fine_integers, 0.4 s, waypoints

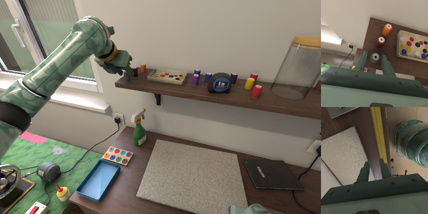R 316 -120 935, 24 1 -97, -97 -1 -24, 29. L 609 330 1265, 67 0 -74, 0 -100 0, 39. Base. Head 18 34. Camera 125 28 1476, 79 26 -56, 31 -95 0
31604,-11951,93503,-20951,20788,-2417,2902,60876,33038,126475,29305,4,11297,3907,0,0,0,3144,5945

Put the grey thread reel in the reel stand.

31657,-11949,93452,-20951,20787,-2417,2902,60920,33036,126547,29273,194,11207,3516,26,-22,0,3135,5963
